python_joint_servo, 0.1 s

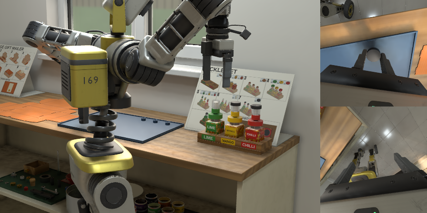R joints -18 130 47 131 -47 80 -119, 279 -197 1180, 0 0 -100, 0 -100 0, 110. L joints 76 134 -115 109 -92 54 -15, 59 571 891, 0 0 -100, -19 98 0, 38. Torso joints 479. Base. Camera -405 -1454 1427, 37 90 -23, 93 -37 1
right.servo_j([-0.314, 2.275, 0.823, 2.293, -0.819, 1.402, -2.080])
right.gripper.move(0.110)
left.servo_j([1.332, 2.335, -2.012, 1.898, -1.608, 0.937, -0.266])
left.gripper.move(0.038)
torso.move(0.479)
base.move(0.000, 0.000, 0.000)

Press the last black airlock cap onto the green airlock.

right.servo_j([-0.311, 2.275, 0.826, 2.287, -0.813, 1.408, -2.084])
left.servo_j([1.285, 2.334, -1.901, 2.015, -1.620, 1.003, -0.144])
left.gripper.move(0.026)
torso.move(0.477)
